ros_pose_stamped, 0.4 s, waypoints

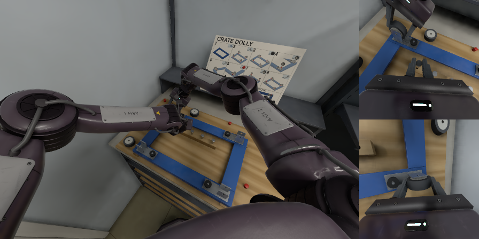R 715 -200 82, 19 40 -90, 69 60 41, 59. L 566 -205 110, 61 -37 -71, -50 -87 2, 16. Base. Camera 133 -29 642, 63 -23 -74, -34 -94 0
right_pose: {position: {x: 0.7148, y: -0.2003, z: 0.0823}, orientation: {x: 0.386, y: 0.895, z: 0.225, w: 0.008}}
right_gripper: {position: 0.0587}
left_pose: {position: {x: 0.5660, y: -0.2045, z: 0.1098}, orientation: {x: 0.893, y: -0.234, z: 0.368, w: 0.110}}
left_gripper: {position: 0.0164}
base: {forward: 0.0000, left: 0.0000, turn_left: 0.000}

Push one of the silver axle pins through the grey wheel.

right_pose: {position: {x: 0.7148, y: -0.2003, z: 0.0824}, orientation: {x: 0.386, y: 0.895, z: 0.225, w: 0.008}}
right_gripper: {position: 0.0495}
left_pose: {position: {x: 0.5745, y: -0.1958, z: 0.1163}, orientation: {x: 0.913, y: -0.047, z: 0.369, w: 0.168}}
left_gripper: {position: 0.0000}
